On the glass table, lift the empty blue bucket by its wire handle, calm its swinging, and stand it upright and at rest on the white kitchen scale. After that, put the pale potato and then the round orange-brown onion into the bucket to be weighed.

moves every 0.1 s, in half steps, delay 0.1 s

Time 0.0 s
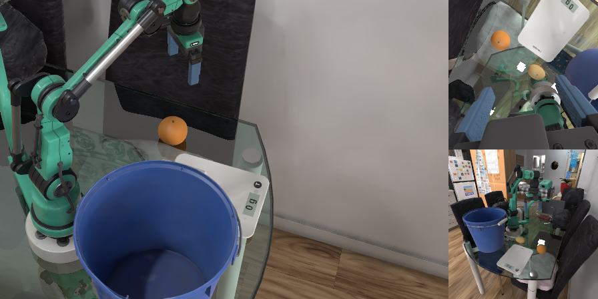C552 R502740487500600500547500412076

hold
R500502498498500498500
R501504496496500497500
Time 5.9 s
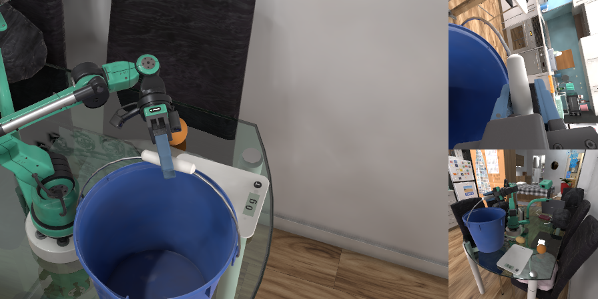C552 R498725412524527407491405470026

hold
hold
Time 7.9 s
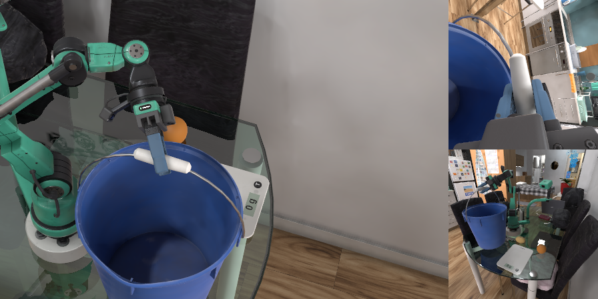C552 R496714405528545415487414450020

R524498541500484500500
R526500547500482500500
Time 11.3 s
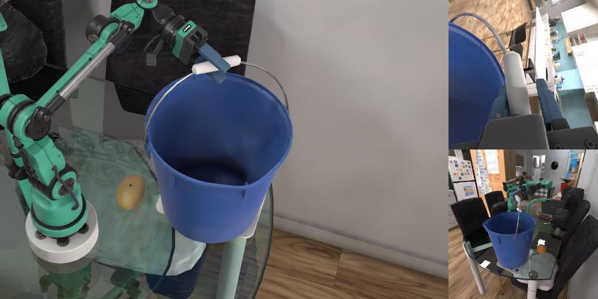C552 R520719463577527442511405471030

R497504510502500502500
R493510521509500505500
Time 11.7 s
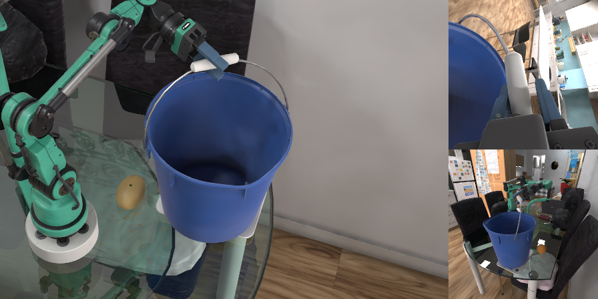C552 R519720465576529442512406469028

R486536548530500510500
R479542555523498509500
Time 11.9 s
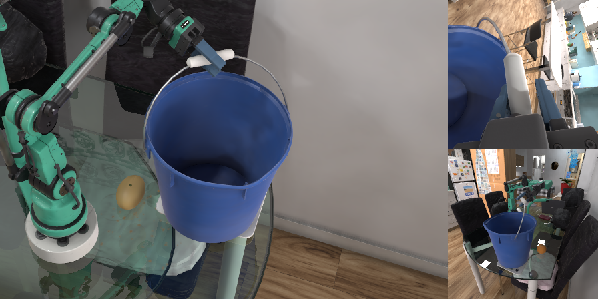C552 R518724471575540447517411457028

R468538561515494504500
R460532562506492497508
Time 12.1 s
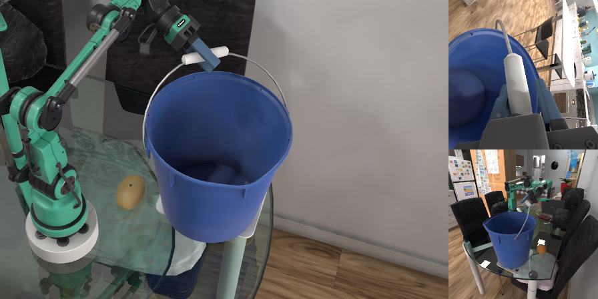C552 R515729477574546451519416450028

R461530556495490491500
R470530546486490488500
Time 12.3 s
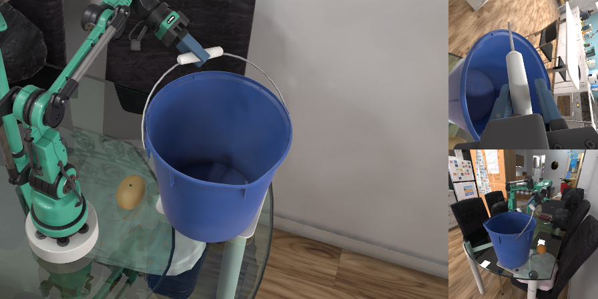C552 R511732484577545454519415450030

R481534537478490487500
R488540528472490484500
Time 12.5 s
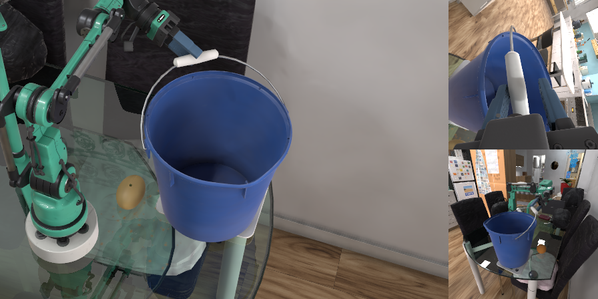C552 R508735488580540454517413454036

R492546519468490484500
R494546515466492484500
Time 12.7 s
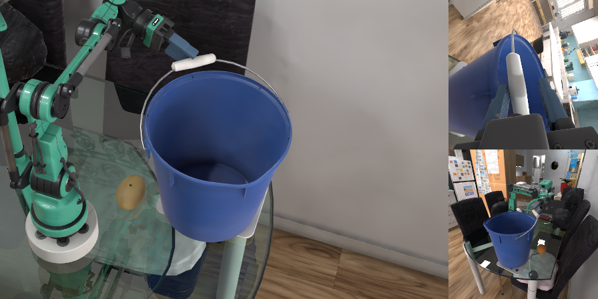C552 R507740491584527454512406468036

R495546511466496484500
R497548508466498486500
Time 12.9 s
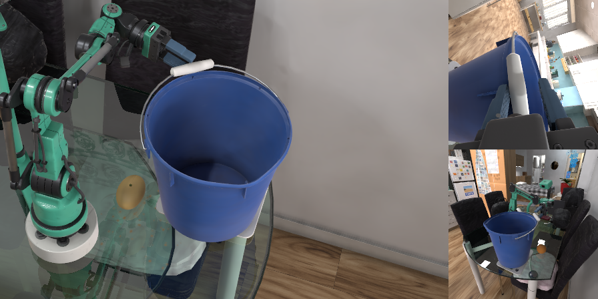C552 R506745493587515453507402481036

R495546511468498488500
R494540515474500489500
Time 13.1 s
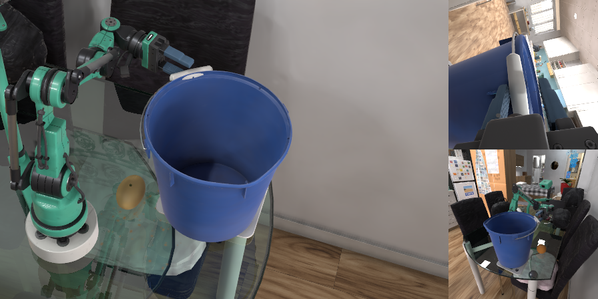C552 R506751494588505452502400494036

R494524517485500496500
R494510517494500499500
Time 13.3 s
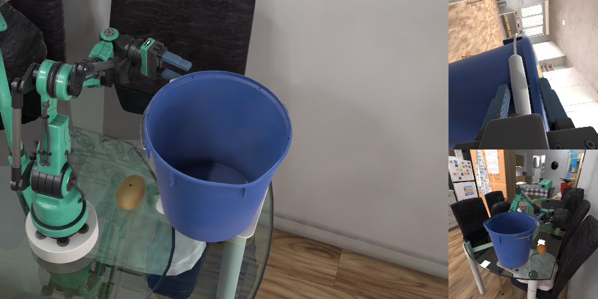C552 R505755496588497452498400502036

R495502511
hold
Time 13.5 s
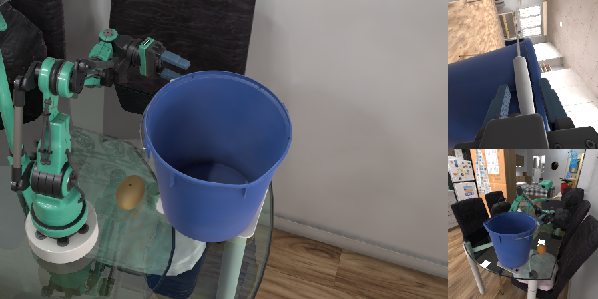C552 R504755497588496452498400504036

hold
hold
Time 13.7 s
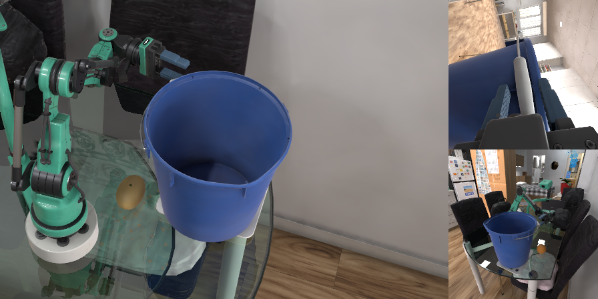C552 R504755497588497452498400504036

R494504501503500504500
R488508502503500508500
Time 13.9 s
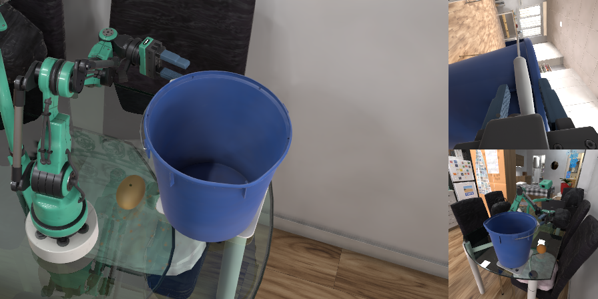C552 R504755497588497452498400503036

R476514503506500513500
R467522506509500519500
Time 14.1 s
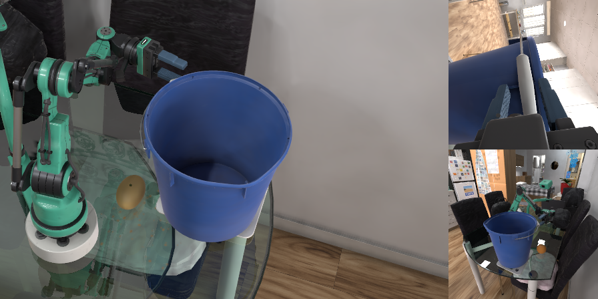C552 R503756498588500452501400502036

R456530506513498524500
R452536502516498528500
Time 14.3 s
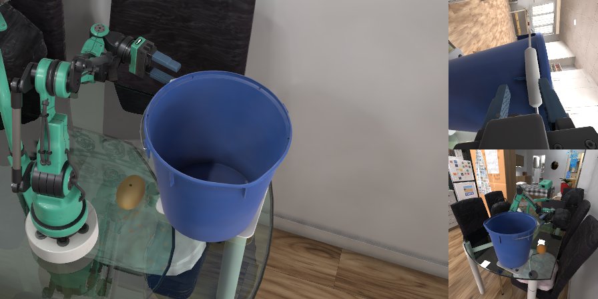C552 R498759498588510453510401498036

R453540496514500532500
R459542491515502534540
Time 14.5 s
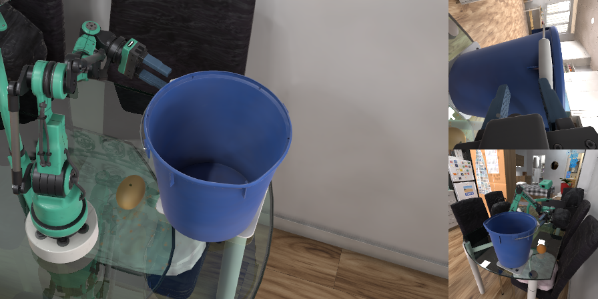C552 R493763498586522454521403492036

R465544482517502534500
R473544475517502534500
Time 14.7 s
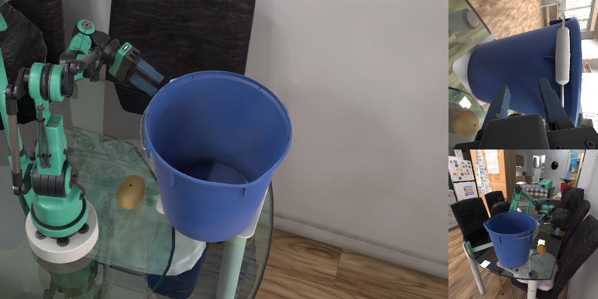C552 R488768497582536455533407486036

R480542470515504534500
R483542466515506534500
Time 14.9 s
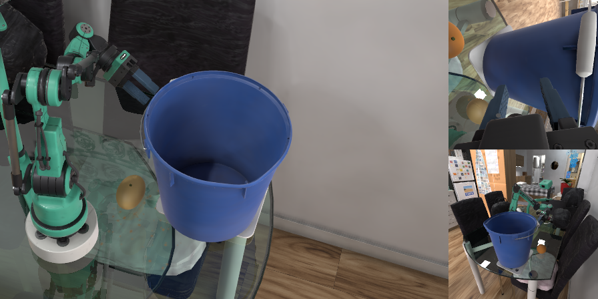C552 R486773494576548457545413481051

R485542462517506534500
R485540464516504532500
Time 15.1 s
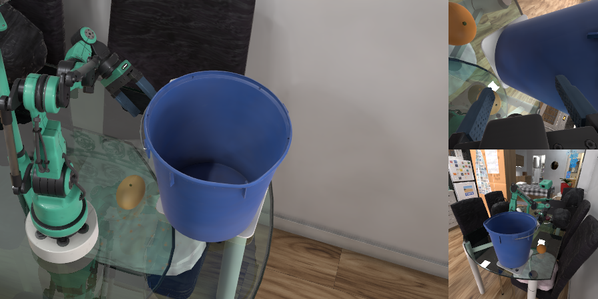C552 R484777490568560459555420475076

R485540464516504532500
R483540462514506532500
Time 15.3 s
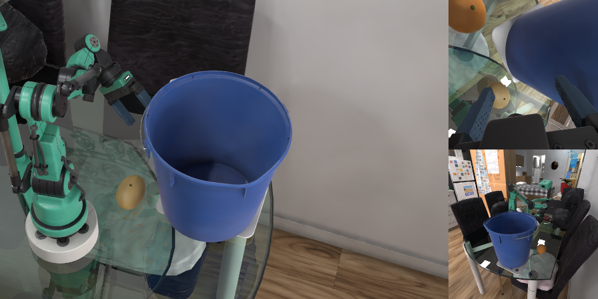C552 R482782486560571462564429469076

R483540462515506534500
R481540464517506534500
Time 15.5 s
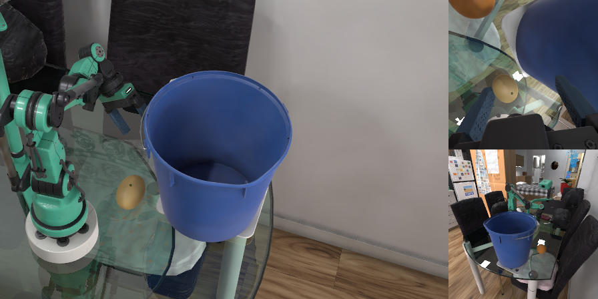C552 R480786482550579465571440464076

R481540462516506532500
R483538462516506532500
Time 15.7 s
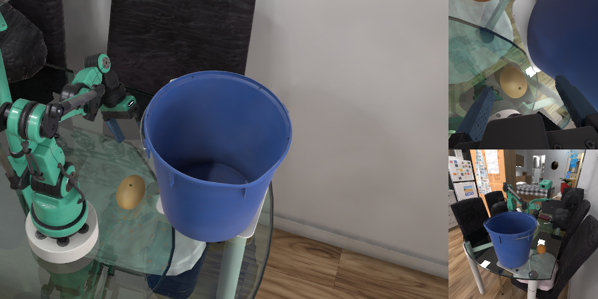C552 R478791478538587470577452459076

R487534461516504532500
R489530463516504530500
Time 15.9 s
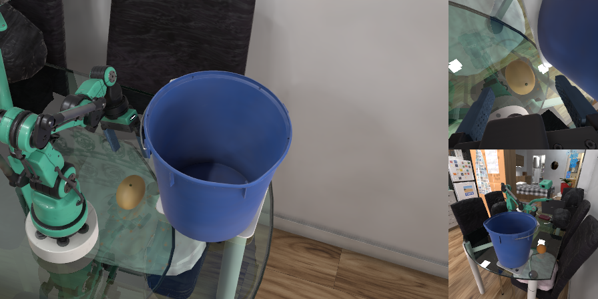C552 R477795474526593475582465454076

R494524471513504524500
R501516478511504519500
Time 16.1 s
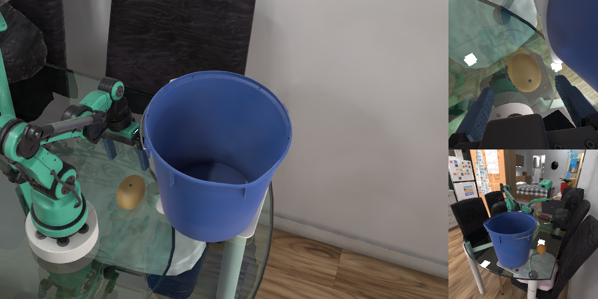C552 R476798470516597480584476451076

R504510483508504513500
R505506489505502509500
